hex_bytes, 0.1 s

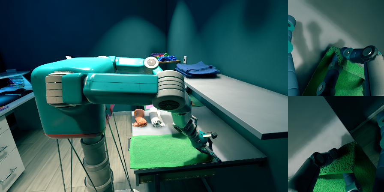R 302 500 600, 67 74 5, -73 67 -13, 0, tips 0 -2 124, 75 0 122, 0 9 127, -75 0 122. L 290 501 816, 67 74 4, 74 -67 -4, 0, tips 0 16 121, 75 0 122, 0 7 122, -76 0 121. Base. Camera 1298, -1 33 94, 100 3 0

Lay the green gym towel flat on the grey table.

8047CB87580A801800FFF80080080080080080080080080080080080080682F8767EF801800FFF800800800800800800800800800800800800800800800
